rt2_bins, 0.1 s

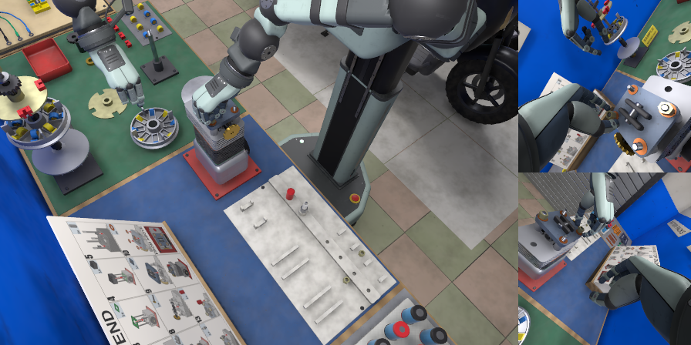R 614 -78 294, -1 0 -100, -1 100 0, 11, tips 13 23 104, 13 56 106, 5 37 63, -8 34 56. L 504 29 263, 0 0 -100, -98 17 0, 11, tips 12 -23 104, 13 -56 106, 5 -38 59, -8 -34 54. Base. Camera 723 452 880, -31 -37 -88, -80 59 4

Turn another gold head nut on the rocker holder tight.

0 128 129 128 128 128 128 221 128 128 128 128 128 128 128 128 128 128 128 128 128 129 128 128 128 128 220 128 128 128 128 128 128 128 128 129 128 128 129 128 128 128
